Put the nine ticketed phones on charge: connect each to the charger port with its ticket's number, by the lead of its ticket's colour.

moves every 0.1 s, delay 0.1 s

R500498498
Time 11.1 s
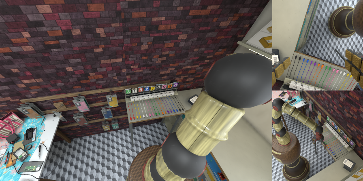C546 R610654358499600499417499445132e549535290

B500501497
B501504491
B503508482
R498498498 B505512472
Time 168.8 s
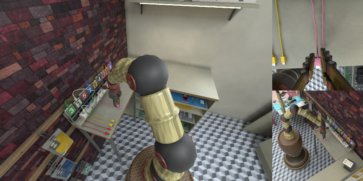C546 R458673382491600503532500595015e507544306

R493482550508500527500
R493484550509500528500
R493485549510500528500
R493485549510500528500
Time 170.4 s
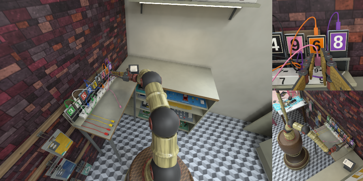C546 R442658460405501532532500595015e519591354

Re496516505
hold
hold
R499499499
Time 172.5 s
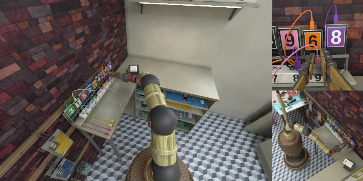C546 R441662463405500531531499595015e517598357

R497492499
hold
hold
hold
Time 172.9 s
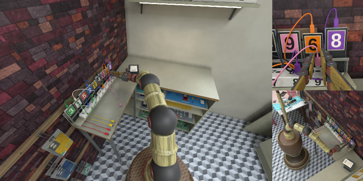C546 R440660463405500531531499595015e517597357

hold
hold
R500497498
R500496498
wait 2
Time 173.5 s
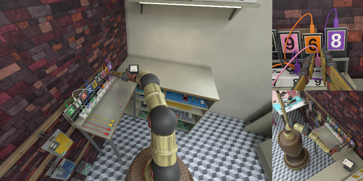C546 R440660463405500531531499595015e517597357

R500498498
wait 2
R500499499499500497500
R499501499498500495500
R499501498499500496500
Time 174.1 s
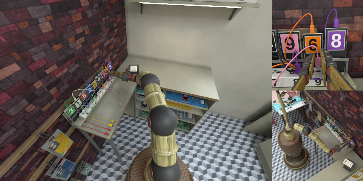C546 R440660463405501531531499595015e517596356

R499503498
R500504498500500499500
R500505498
R500503498
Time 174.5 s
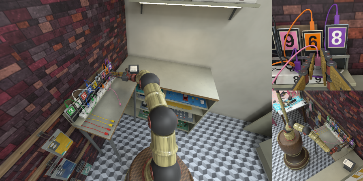C546 R440662463405505531531499595015e517595356

hold
hold
R501504499
R502506500500501499500
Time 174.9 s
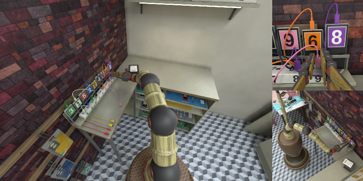C546 R440662463405505531531499595015e517596357

R502507500
R502507499499501498500
R501508498
R500510498
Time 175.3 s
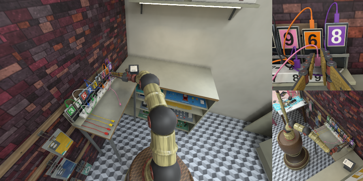C546 R440663464405505532532499595015e517597358

R500511497499499499500
R500512497
hold
R500508497
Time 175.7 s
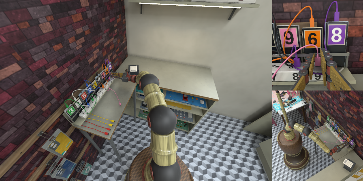C546 R440664464405504531531499595015e517598359

R500503498499500498500
R500499498499500499500
R500498498500500500500
hold
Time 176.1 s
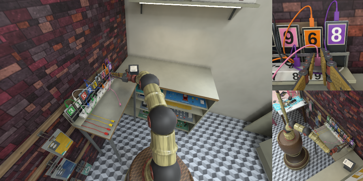C546 R440664463405504531531499595015e517598358

hold
R499498498500500499510
R499498498500500500507
R499498498500500500500
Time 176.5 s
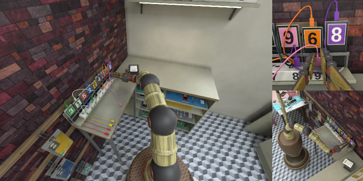C546 R440664463405504532532499595015e517597357

hold
hold
hold
R502497498
